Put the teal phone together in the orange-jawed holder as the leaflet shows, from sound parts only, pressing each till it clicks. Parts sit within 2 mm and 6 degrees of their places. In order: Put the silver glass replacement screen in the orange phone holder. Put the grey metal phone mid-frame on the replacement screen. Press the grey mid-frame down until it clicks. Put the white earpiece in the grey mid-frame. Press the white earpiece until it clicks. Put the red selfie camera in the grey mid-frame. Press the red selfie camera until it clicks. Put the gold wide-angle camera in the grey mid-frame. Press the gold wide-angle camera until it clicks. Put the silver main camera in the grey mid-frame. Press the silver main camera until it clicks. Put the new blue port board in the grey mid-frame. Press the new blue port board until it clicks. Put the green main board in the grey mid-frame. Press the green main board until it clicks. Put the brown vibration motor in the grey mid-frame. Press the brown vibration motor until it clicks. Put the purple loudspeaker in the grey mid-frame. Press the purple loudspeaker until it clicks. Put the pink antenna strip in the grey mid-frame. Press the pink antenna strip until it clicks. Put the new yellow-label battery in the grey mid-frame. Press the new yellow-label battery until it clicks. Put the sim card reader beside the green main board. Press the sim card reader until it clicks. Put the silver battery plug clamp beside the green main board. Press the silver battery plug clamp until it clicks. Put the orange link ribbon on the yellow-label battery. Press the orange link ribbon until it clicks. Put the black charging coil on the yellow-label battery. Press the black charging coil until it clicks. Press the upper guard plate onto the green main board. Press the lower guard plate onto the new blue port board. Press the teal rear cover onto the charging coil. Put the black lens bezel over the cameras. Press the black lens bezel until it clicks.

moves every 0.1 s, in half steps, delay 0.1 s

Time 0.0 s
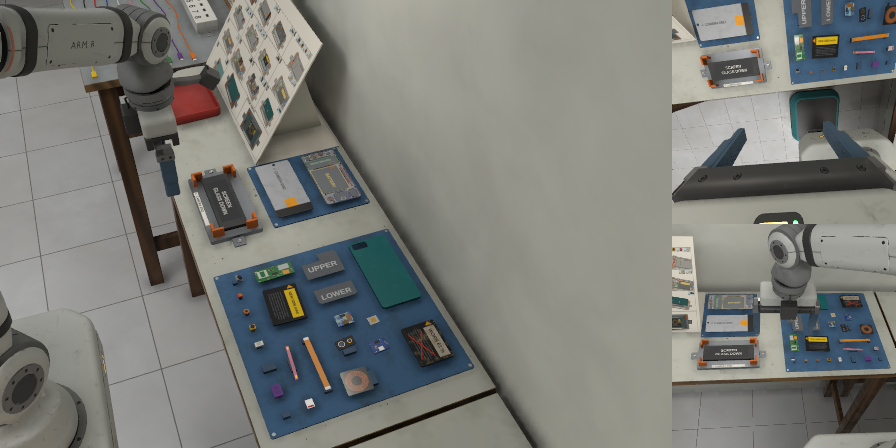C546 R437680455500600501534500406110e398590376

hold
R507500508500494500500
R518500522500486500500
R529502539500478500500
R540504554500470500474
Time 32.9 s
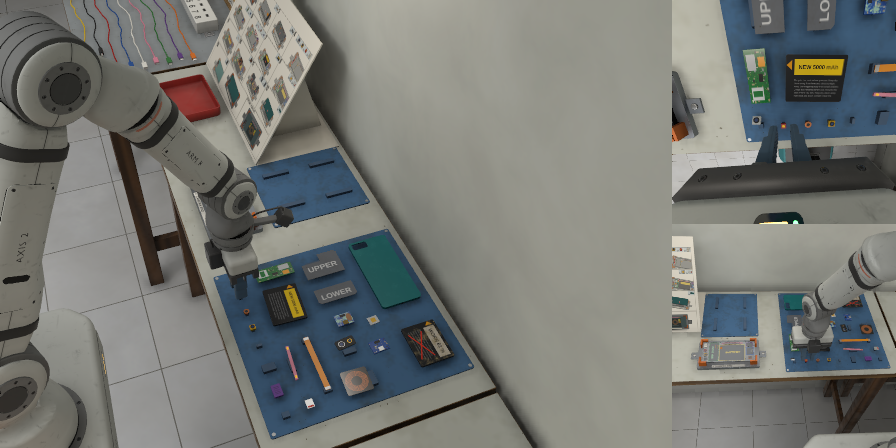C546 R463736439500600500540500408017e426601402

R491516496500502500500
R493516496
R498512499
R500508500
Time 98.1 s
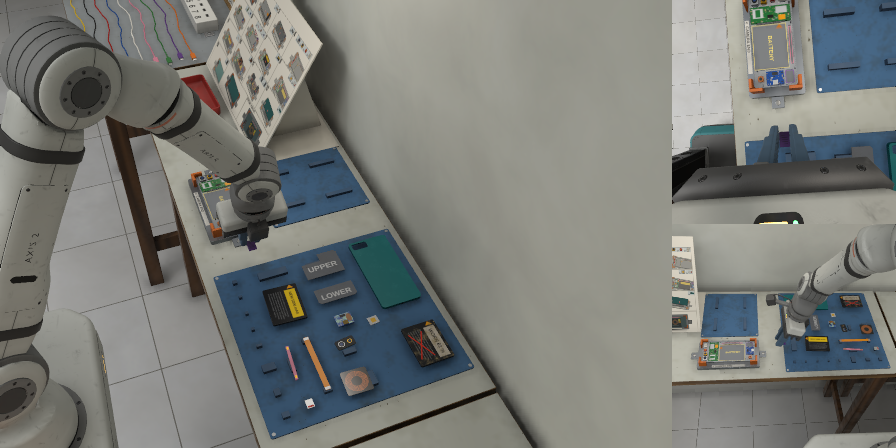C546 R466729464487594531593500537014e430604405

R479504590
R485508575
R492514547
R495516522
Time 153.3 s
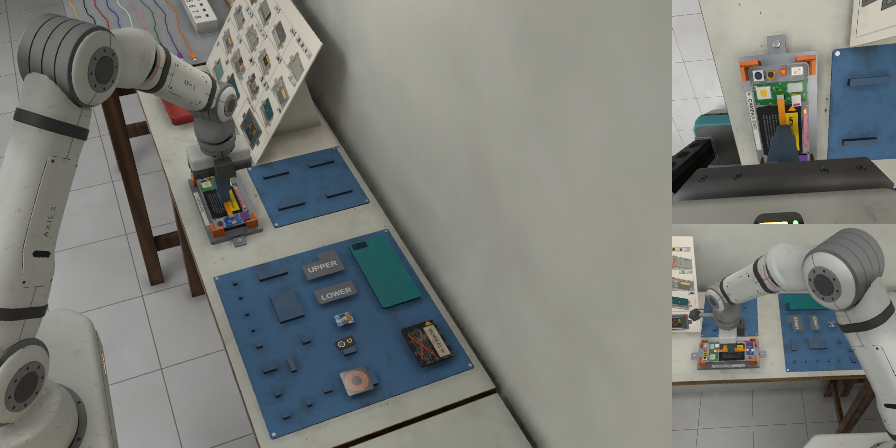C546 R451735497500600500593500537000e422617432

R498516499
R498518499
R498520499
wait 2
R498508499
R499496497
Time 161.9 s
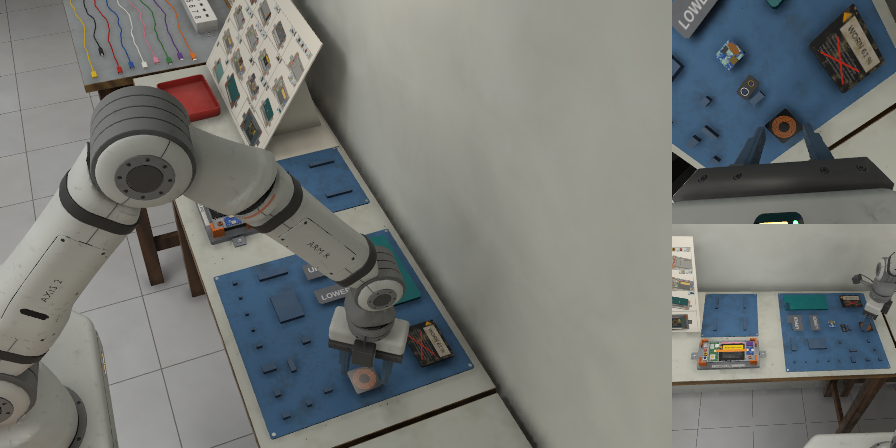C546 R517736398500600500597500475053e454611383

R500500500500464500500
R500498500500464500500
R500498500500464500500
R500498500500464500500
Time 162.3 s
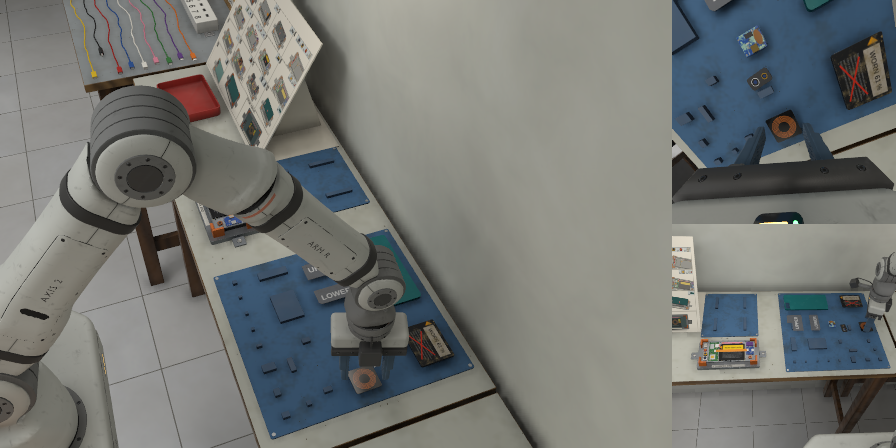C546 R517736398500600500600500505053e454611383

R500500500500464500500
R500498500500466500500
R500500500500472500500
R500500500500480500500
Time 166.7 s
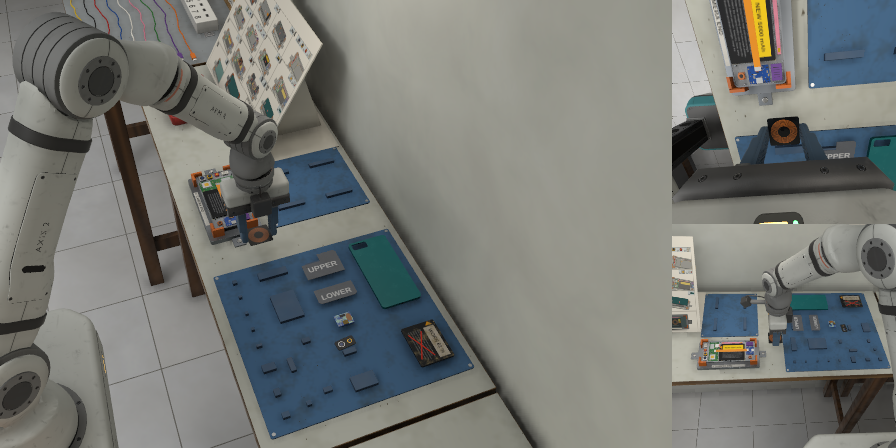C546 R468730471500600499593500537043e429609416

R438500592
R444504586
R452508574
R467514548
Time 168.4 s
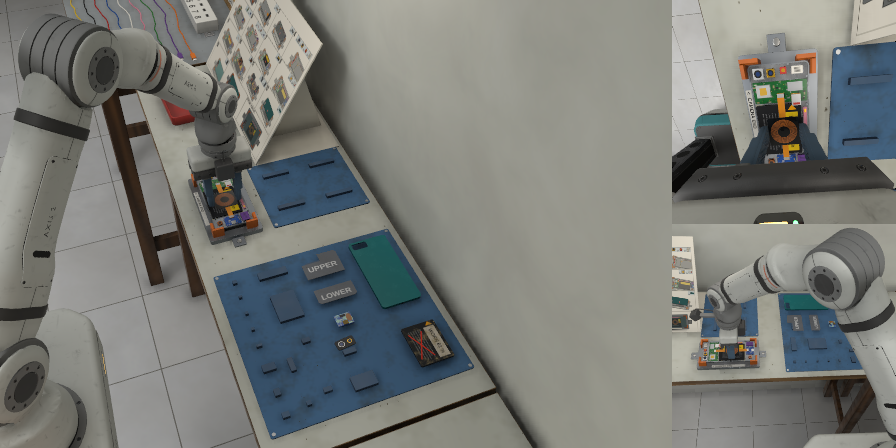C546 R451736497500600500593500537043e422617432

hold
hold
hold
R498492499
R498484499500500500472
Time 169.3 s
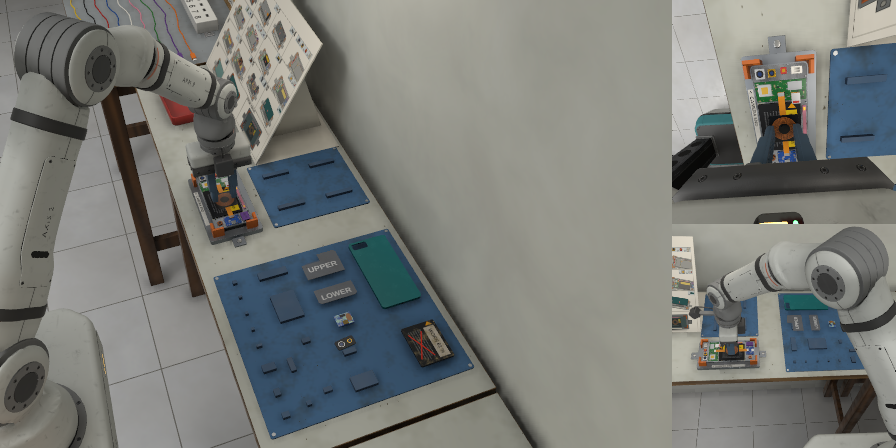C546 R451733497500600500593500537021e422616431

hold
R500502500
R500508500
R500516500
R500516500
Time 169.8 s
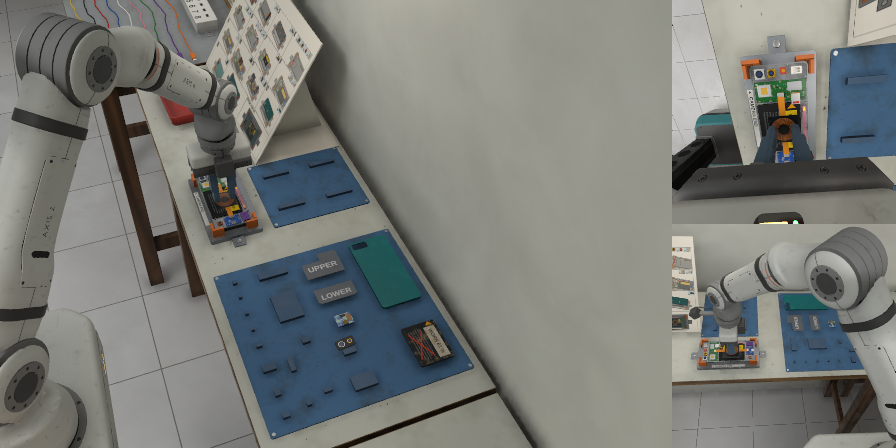C546 R451734497500600500593500537020e422617431

R500514500
R500518500
R500522500
hold
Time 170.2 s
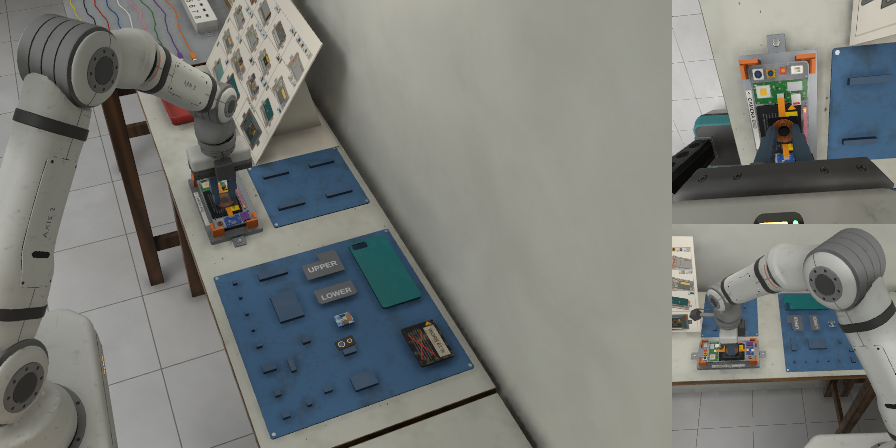C546 R451735497500600500593500537020e422617432

hold
R500510500
R500496500
R504482497
R512470490
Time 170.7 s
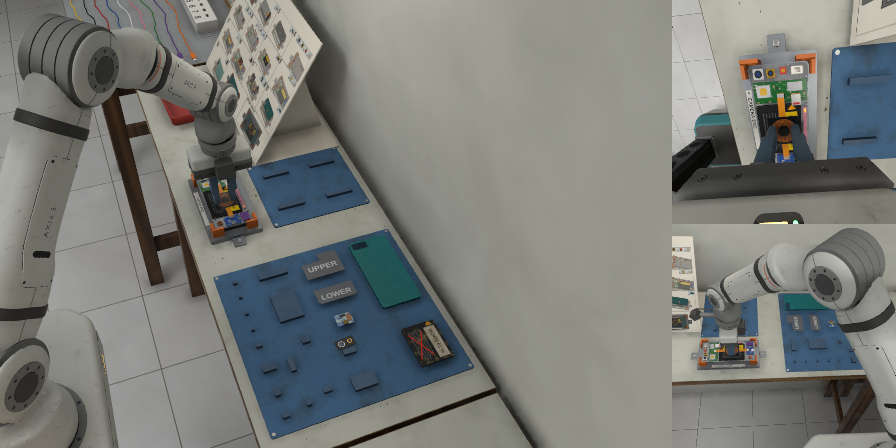C546 R451735497500600500593500537020e422617432

R535474471
R559488454500500500540
R573496443500500500540
R576498438500500500540
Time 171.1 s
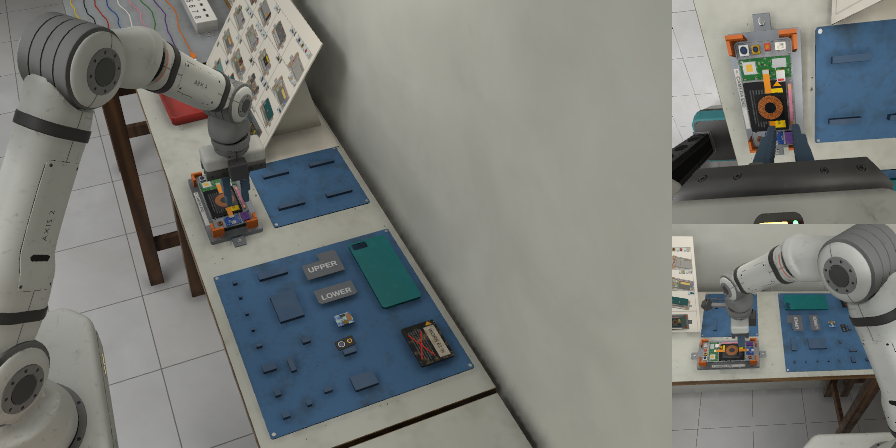C546 R460731490500600500593500537026e425614427

R577498436500500500540
R579500437500500500540
R579500437498500499532
R579500437
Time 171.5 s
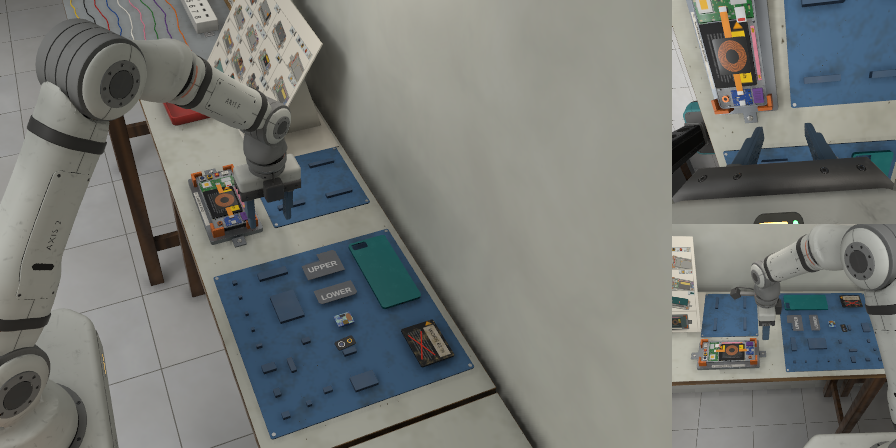C546 R477731476499600500593501537062e432613420

R578500438
R577504440501500498500
R567514446
R553522457
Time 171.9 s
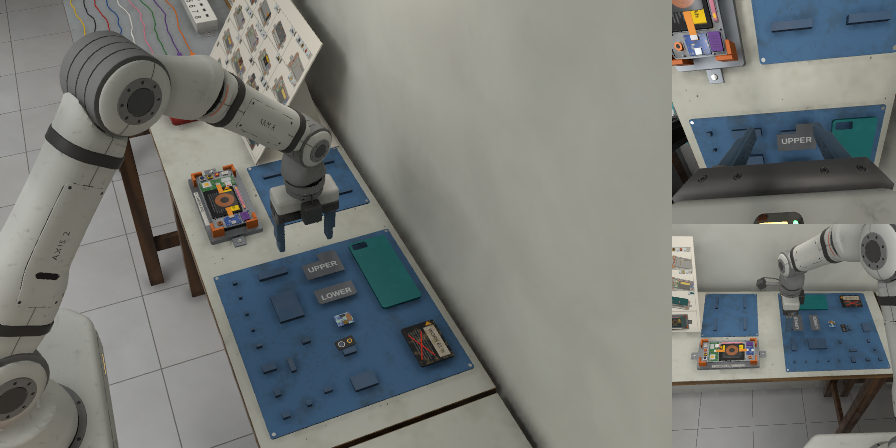C546 R493731463500600500593500537080e440613414

R530526475
R514522489
R504512497
hold
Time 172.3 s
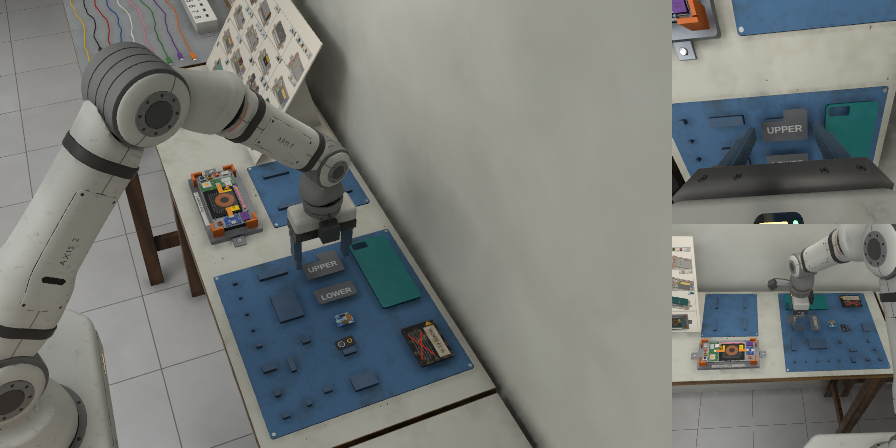C546 R499736458500600500593500537080e446616413

hold
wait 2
R503508495
R503514490
R502516492
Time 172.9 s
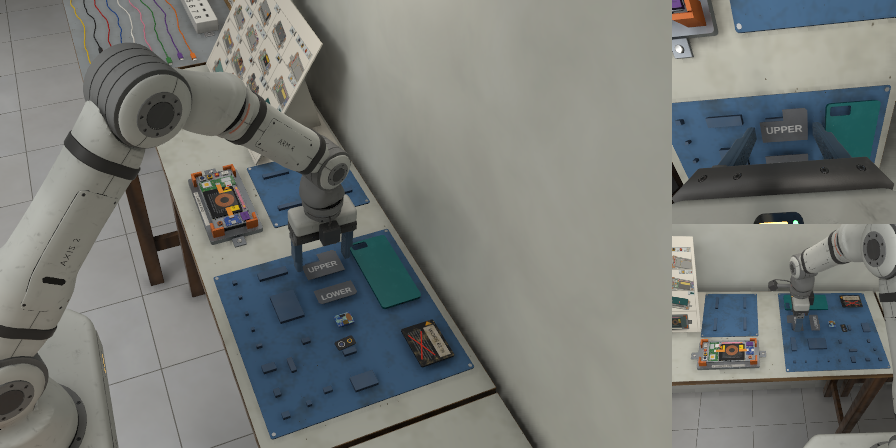C546 R499737458500600500593500537080e446617413

R501512498
R500508500
R500504500
hold
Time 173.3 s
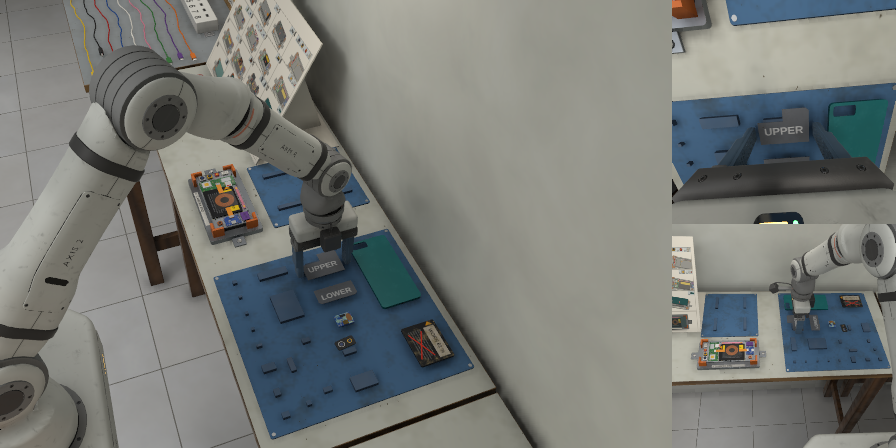C546 R500740457500600500593500537080e448618413

R500500500500500500484
hold
hold
R498500499
hold
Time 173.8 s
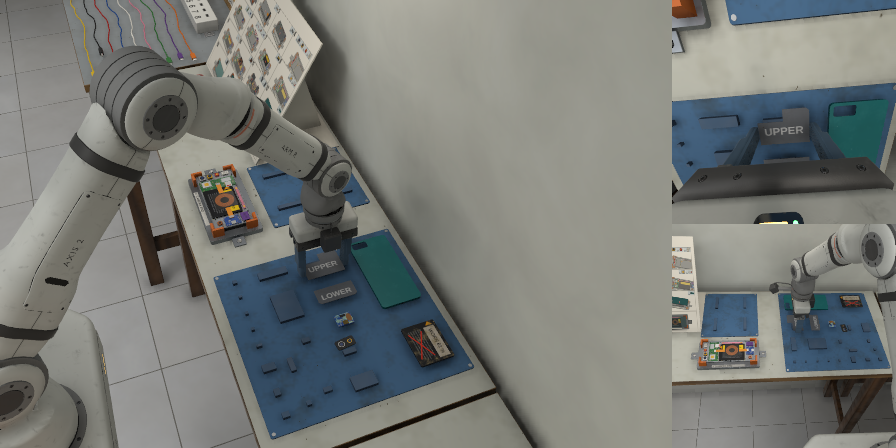C546 R500740457500600500593500537071e448618414

hold
R500500500500500500493
R500500500500500500504
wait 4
R498484504
R492466507
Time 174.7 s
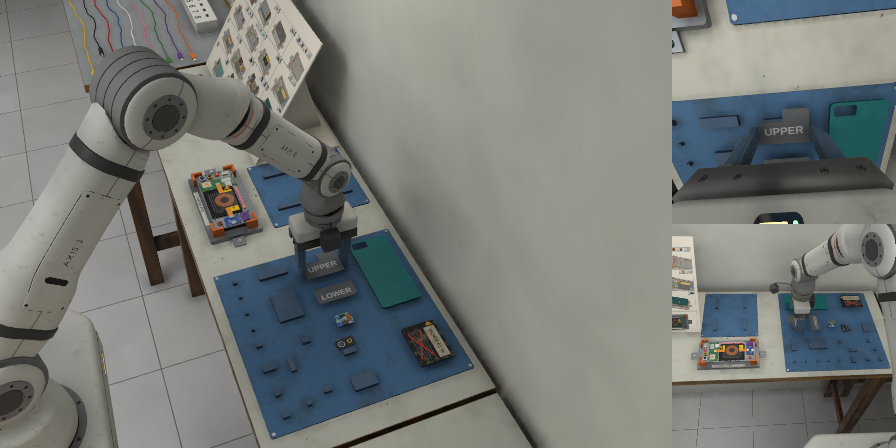C546 R499740457500600500593500537071e448618413

R471456526
R452460547
R435474563
R428488571
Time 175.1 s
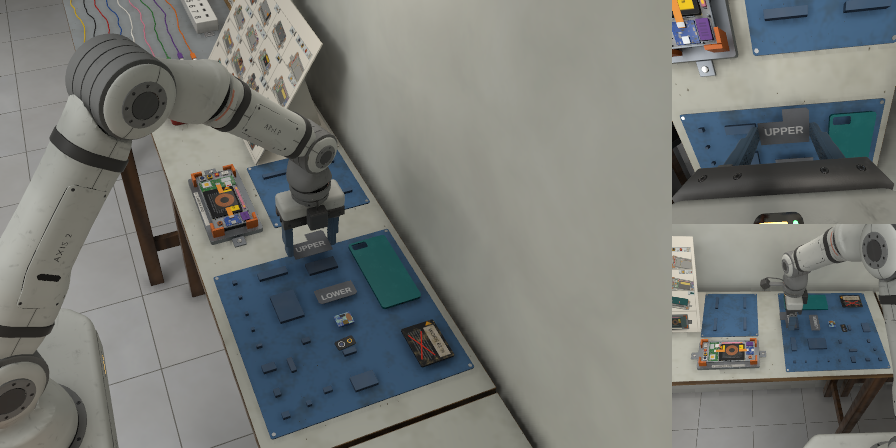C546 R492731464501600500593499537071e442614414

R426496572
R425498574
R425500574
R425500574
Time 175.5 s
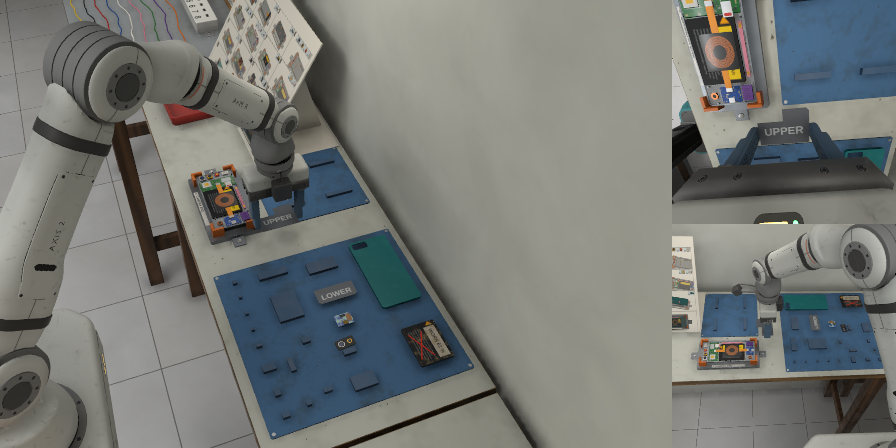C546 R476730480500600500593500537071e434614421

R426500572
R426498572
R424500571
R426502572
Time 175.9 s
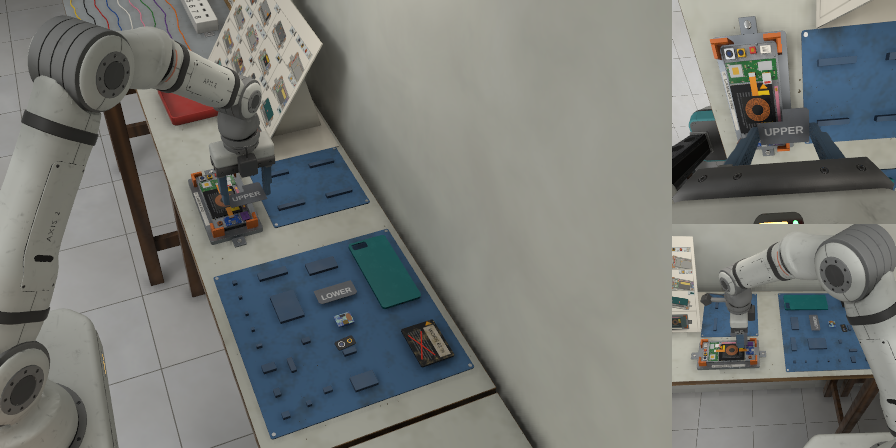C546 R460730496500600500593500537071e427616428

R434504565
R444508554
R464514536
R482516518
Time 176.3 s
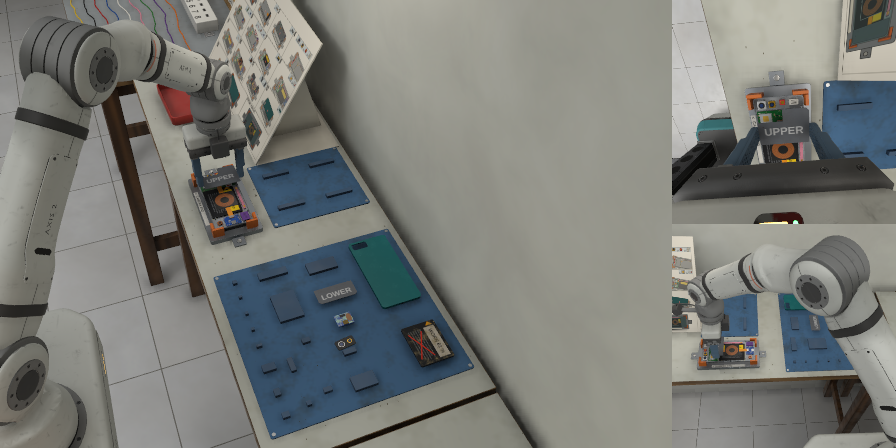C546 R447732509500600500593500537071e420620436

R495510506
hold
hold
hold
hold
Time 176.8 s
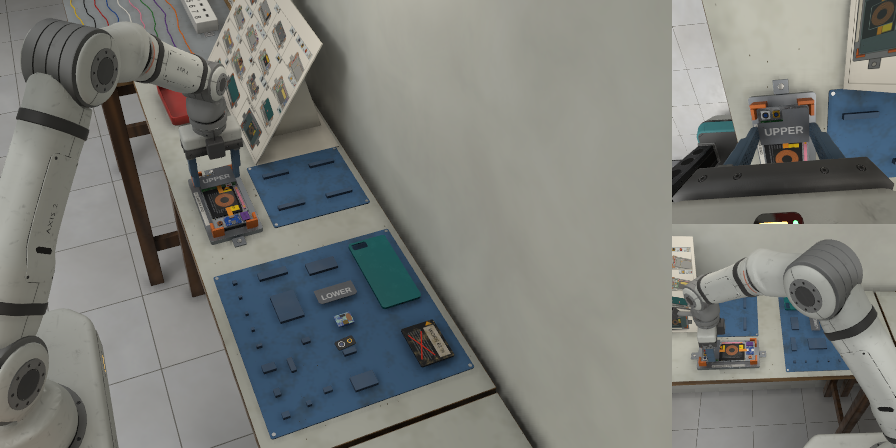C546 R445734510500600500593500537071e420622438

R500506500
R500510500
R500512500
R498510499
R498512499
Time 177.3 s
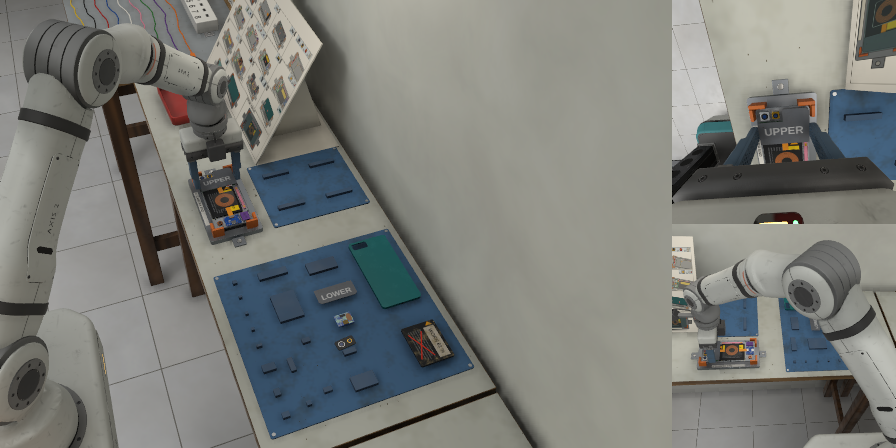C546 R445735510500600500593500537071e420623439

R500516500
R500520500
R500524500
R498524499
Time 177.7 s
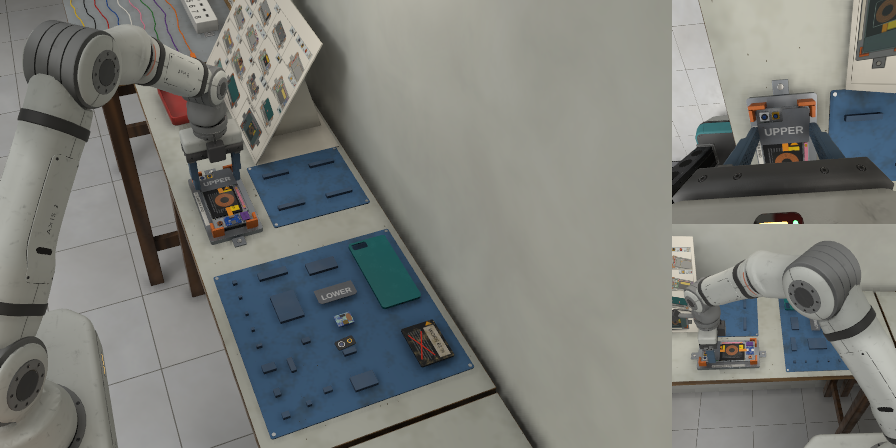C546 R445735510500600501593500537071e420623439

hold
hold
R500510500
R500502500499500502510
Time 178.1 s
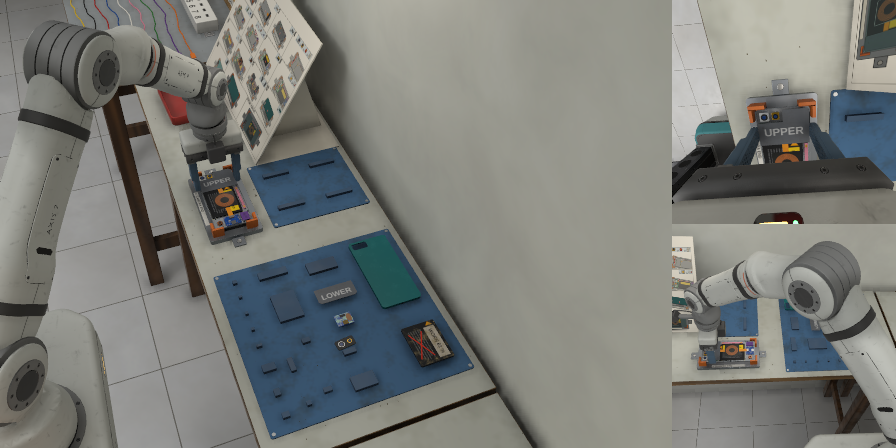C546 R445736510500600501593499537071e420623439

R500500500499500502506
hold
hold
R500496500
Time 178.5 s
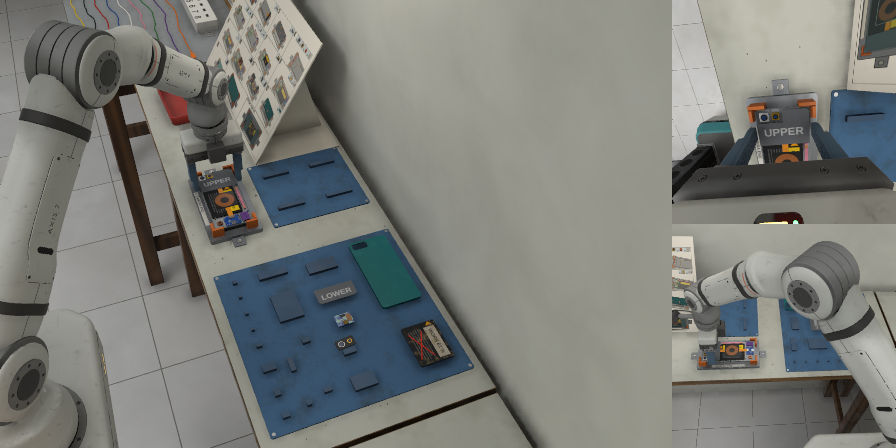C546 R445736510500600500593500537077e420623439

R502482496
R510470489
R531472464
R552482441500500500504
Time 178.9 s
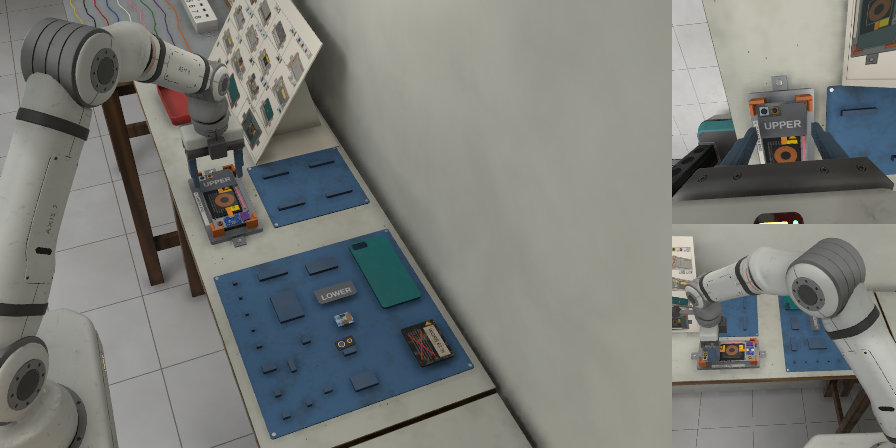C546 R447732508500600500593500537077e420621437

R566492426
R570496423
R571500421
R571500421
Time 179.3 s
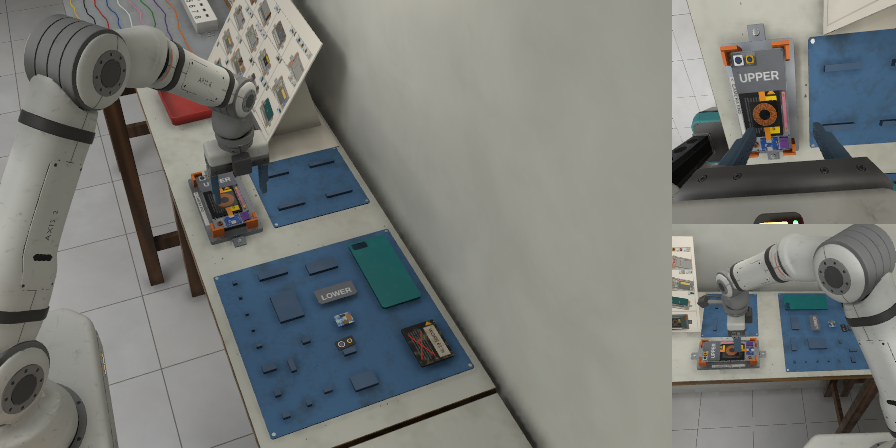C546 R461730493499600500593500537081e425616429

R571500421
R571500421
R571500421
R569500421
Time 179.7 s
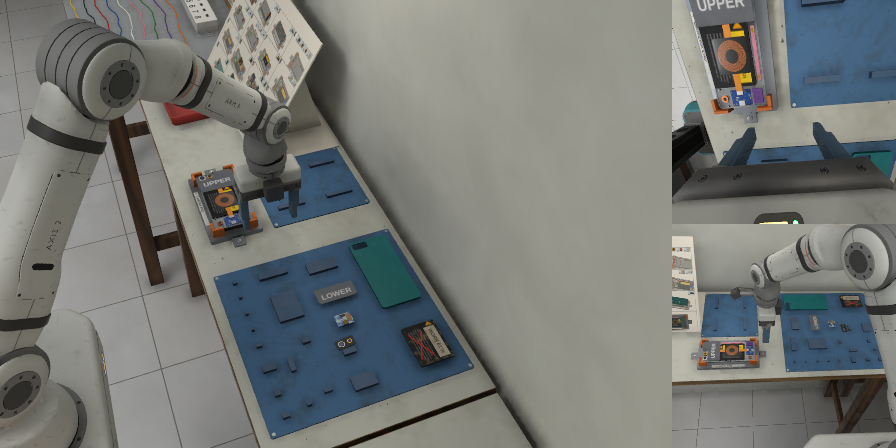C546 R476731476499600500593500537081e432613420

R571500421
R571500421
R571500421
R568502422
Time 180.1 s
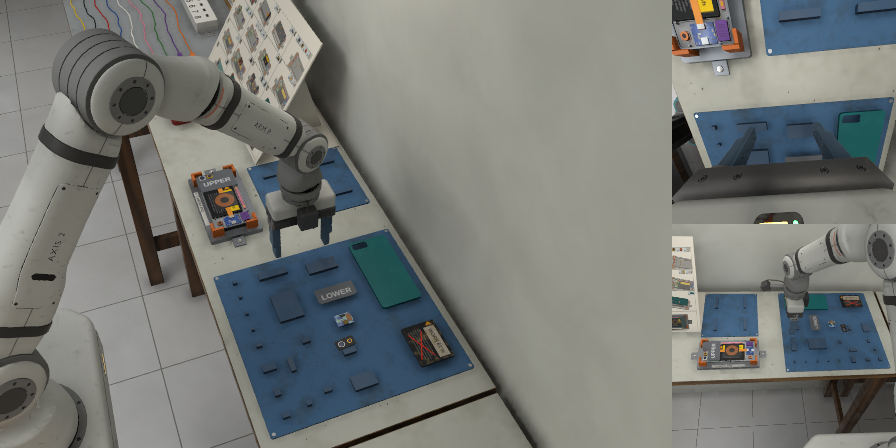C546 R492731459499600500593500537081e439612412

R561512432
R550522445
R532526467
R514522485
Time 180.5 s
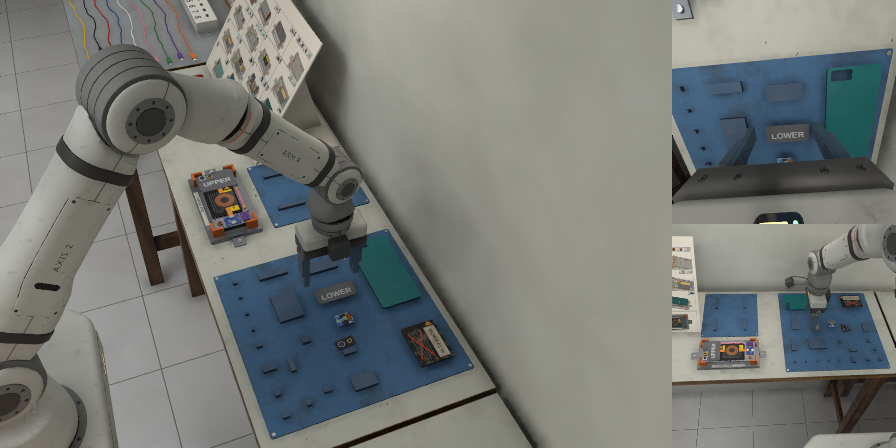C546 R504734445499600500593500537081e447613406

hold
R500504500
R500500500
hold
hold
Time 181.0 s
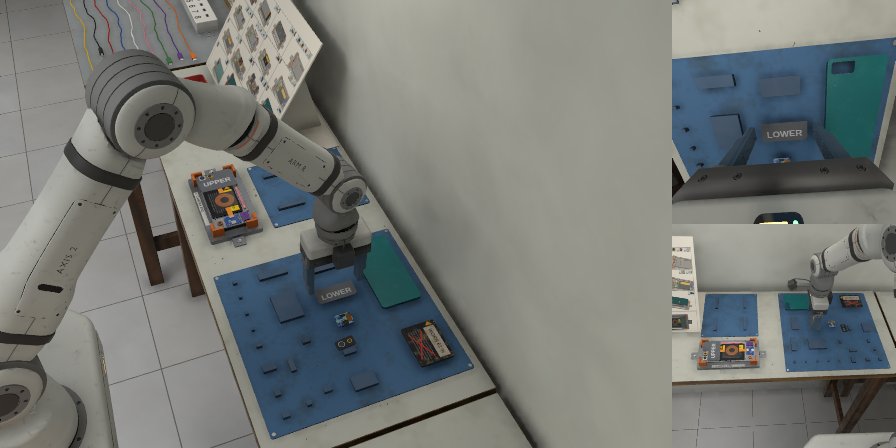C546 R505736444500600500593500537081e449614406

R498508499
R500516500
R500516500
R500512500
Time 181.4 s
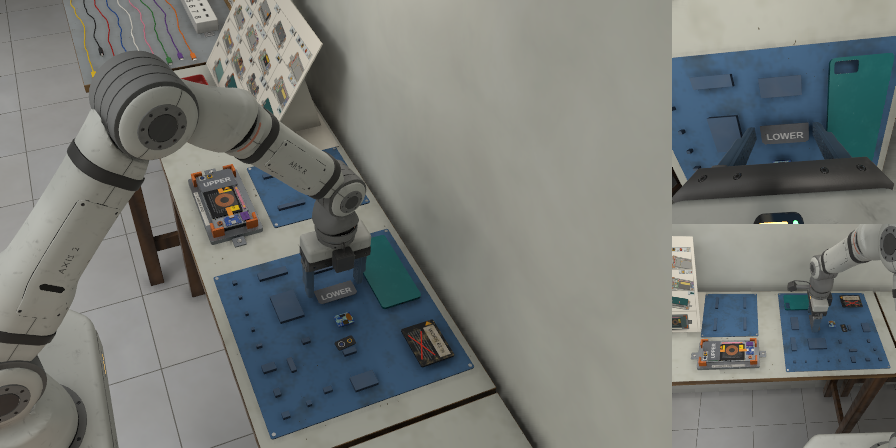C546 R505738444500600500593500537081e449615406

R500508500
hold
R500502500
R498500499500500500483
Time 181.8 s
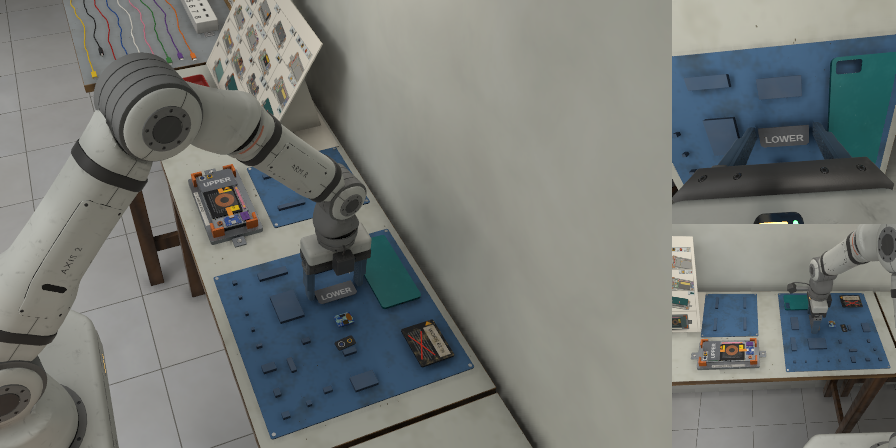C546 R505740444500600500593500537081e450616407

hold
hold
R500500500
hold
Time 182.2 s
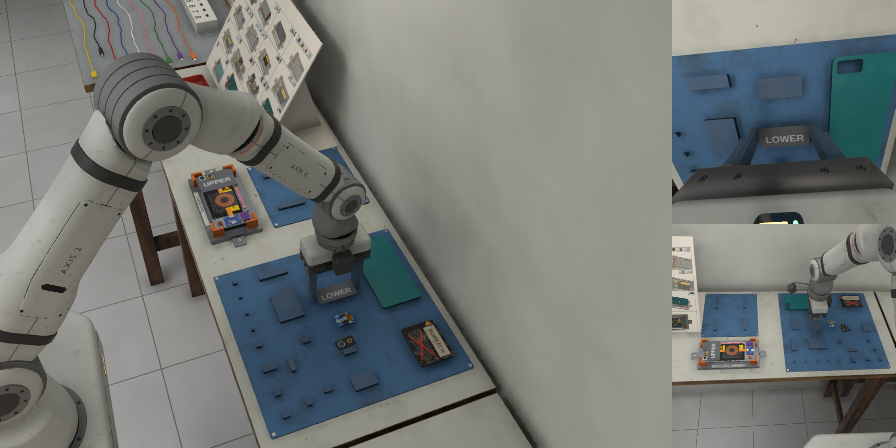C546 R505740444500600500593500537071e450616407

hold
hold
R500500500500500500504
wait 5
R497482501
R492466507
R470456525
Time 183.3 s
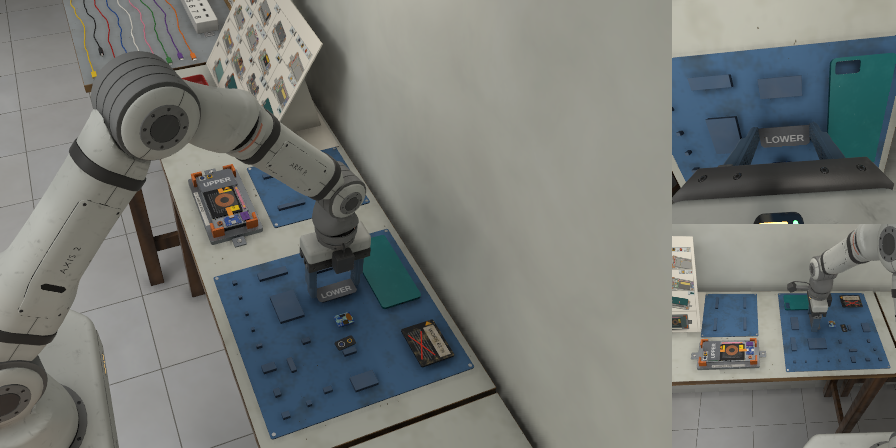C546 R504738444500600500593500537071e450616407

R446458545
R429472561
R422488566
R418498569
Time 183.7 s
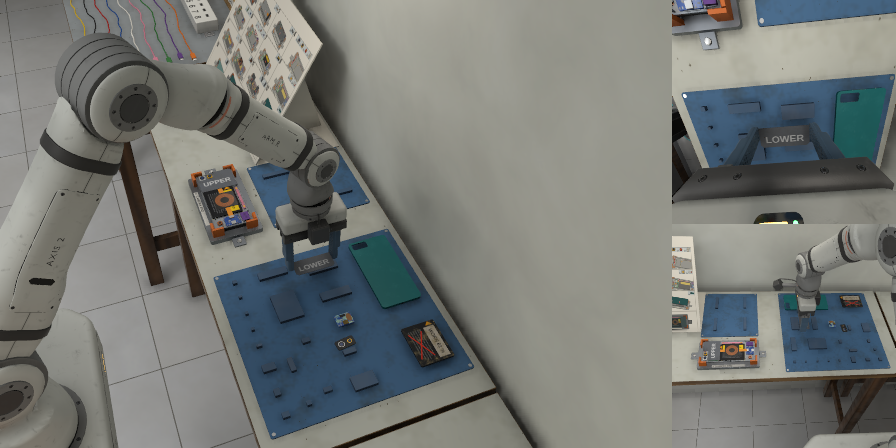C546 R492731455500600500593500537071e441611408

R418500569
R419500567
R419500567
R418500569
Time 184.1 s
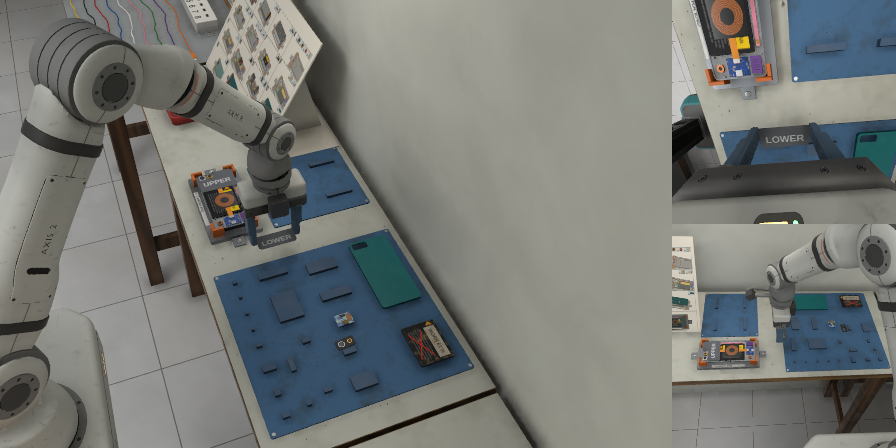C546 R477730468500600500593500537071e433610415

R419500567
R427504562
R438508552
R461514534
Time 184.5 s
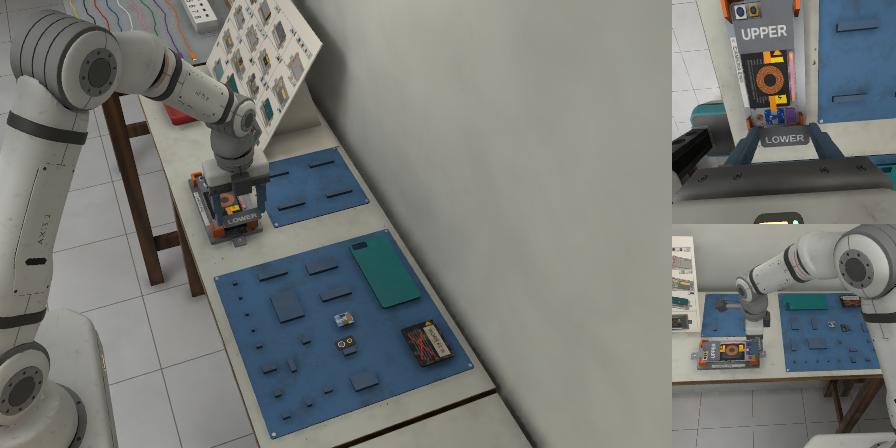C546 R459731483500600500593500537071e425611422

R480516517
R494512504
R499504502
hold
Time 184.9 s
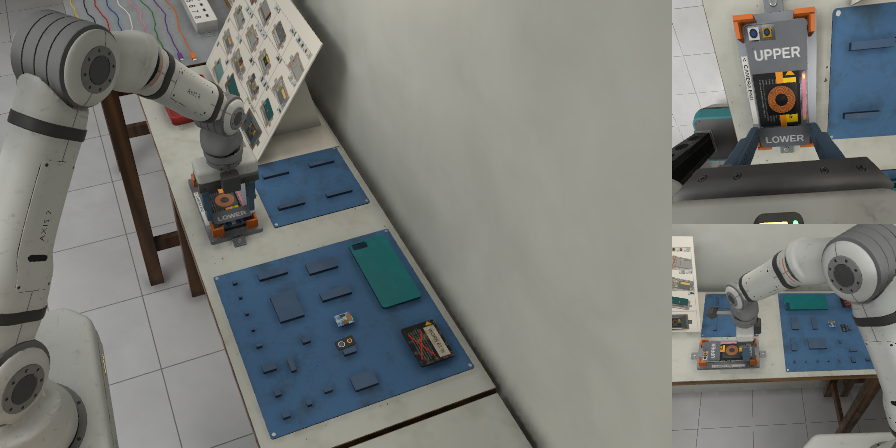C546 R455734486500600500593500537071e424613426

hold
hold
R500504500
R500510500
R500512500
